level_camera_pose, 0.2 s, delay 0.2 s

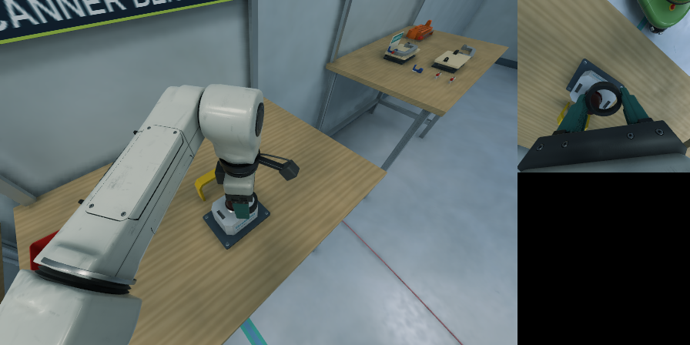R -32 391 238, 0 100 0, -6 0 -100, 59. Base. Head -26 51. Camera 1394, 0 78 63, 100 0 0
R492598309500600500494500400059 B500500500 E500500

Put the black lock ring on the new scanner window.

R484600318500600500535500406049
